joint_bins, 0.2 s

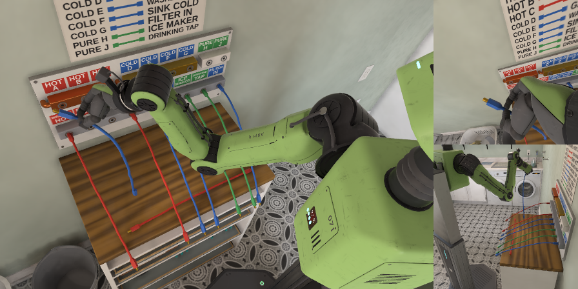R joints 36 15 122 -114 92, 590 -249 1319, 65 38 -66, 27 -93 -26, 0, tips 17 37 106, 19 53 109, 7 46 62, -10 43 55. Torso joints 920. Base. Camera 366 218 1904, -11 -59 -80, -99 1 13

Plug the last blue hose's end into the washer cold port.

127 122 133 127 128 0 128 128 128 128 128 128 128 128 128 128 128 128 128 128 128 128
